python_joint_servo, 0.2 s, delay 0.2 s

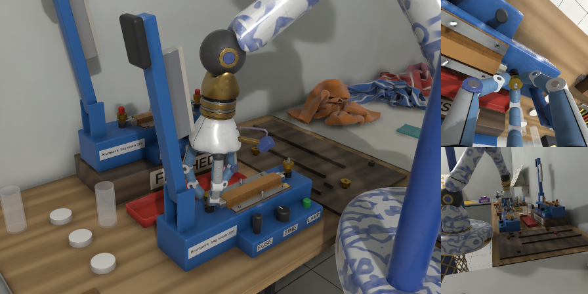R joints -34 31 53 111 -28 48 -26, 147 424 106, -6 7 -100, -59 80 9, 17, tips 0 -16 146, 16 8 146, -14 9 146. Torso joints 470. Base. Camera -540 471 528, 90 -8 -43, -8 -100 3
arm.servo_j([-0.599, 0.542, 0.917, 1.944, -0.483, 0.844, -0.452])
arm.gripper.move(0.017)
arm.move_thumb(0.000, -0.016, 0.146)
arm.move_index(0.016, 0.008, 0.146)
arm.move_middle(-0.014, 0.009, 0.146)
torso.move(0.470)
base.move(0.000, 0.000, 0.000)

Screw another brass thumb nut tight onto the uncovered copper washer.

arm.servo_j([-0.599, 0.541, 0.917, 1.945, -0.484, 0.843, -0.451])
arm.gripper.move(0.025)
arm.move_thumb(0.000, -0.020, 0.146)
arm.move_index(0.019, 0.010, 0.147)
arm.move_middle(-0.017, 0.011, 0.146)
